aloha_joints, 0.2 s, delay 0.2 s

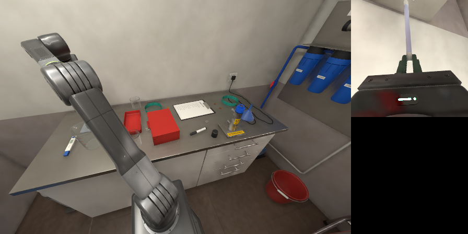R joints -35 45 31 -8 59 10, 761 374 373, 65 31 -69, -43 90 0, 14. Torso joints 459. Base. Camera -86 -22 610, 74 -22 -64, -28 -96 0
[-0.604, 0.786, 0.533, -0.136, 1.021, 0.181, 0.13, 0.459, 0.000, 0.000, 0.000]

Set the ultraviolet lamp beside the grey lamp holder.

[-0.625, 0.844, 0.660, -0.169, 0.843, 0.234, 0.10, 0.459, 0.000, 0.000, 0.000]
